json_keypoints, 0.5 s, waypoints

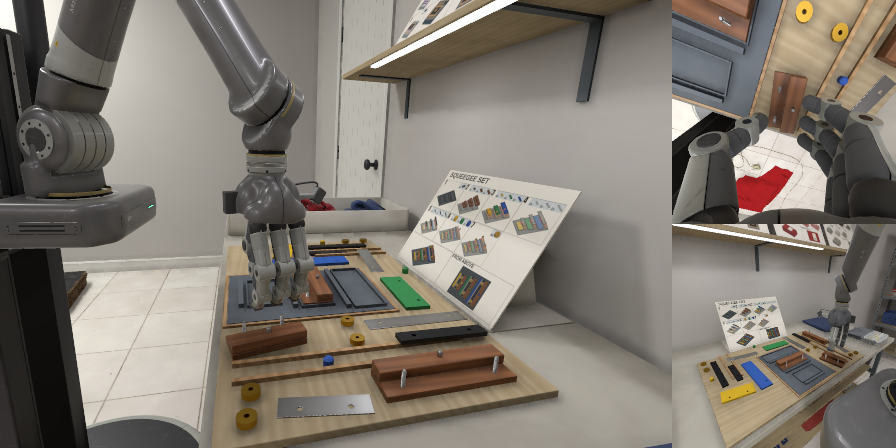R 436 -232 112, 0 0 -100, 41 -91 0, 42, tips 0 -34 176, 30 32 178, 0 31 178, -30 32 178. Base. Camera 449 -776 341, 16 96 -23, 99 -16 4
{"arm": {"points": [435.7, -232.4, 232.1, 423.3, -203.8, 112.2, 448.7, -260.2, 112.1], "thumb": [0.0, -33.7, 175.9], "index": [30.3, 32.0, 178.3], "middle": [0.0, 31.4, 178.2], "ring": [-30.3, 31.8, 178.3]}, "base": [0.0, 0.0, 0.000]}

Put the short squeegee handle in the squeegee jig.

{"arm": {"points": [435.8, -250.6, 201.1, 427.4, -221.4, 81.1, 445.8, -279.9, 81.2], "thumb": [0.0, -33.5, 175.9], "index": [30.3, 32.1, 178.2], "middle": [0.0, 31.9, 178.1], "ring": [-30.3, 31.9, 178.2]}}
